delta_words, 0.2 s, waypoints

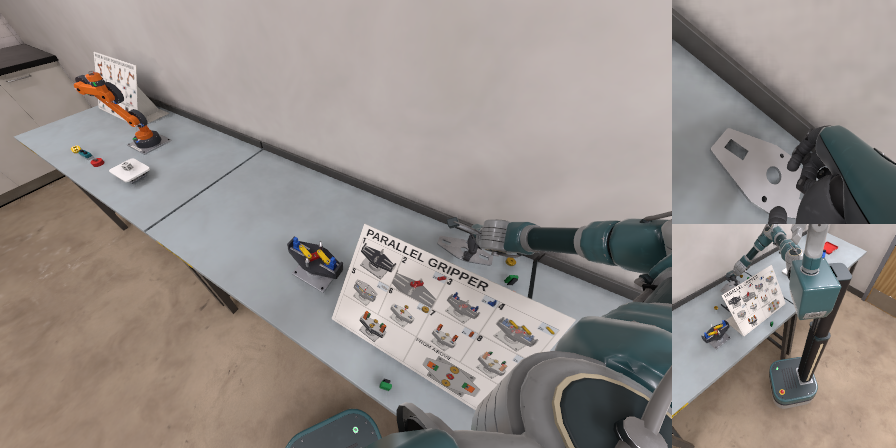R 416 670 462, -1 100 0, 49 1 87, 24, tips 17 20 106, 16 74 108, 6 44 74, -10 40 66, -22 40 59. Base. Camera 1515, 0 76 65, 100 0 0

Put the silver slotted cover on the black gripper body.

R right 2 down 17 tipaway 0t500500500i500500499m500500500r500500500l500500500 B500500500
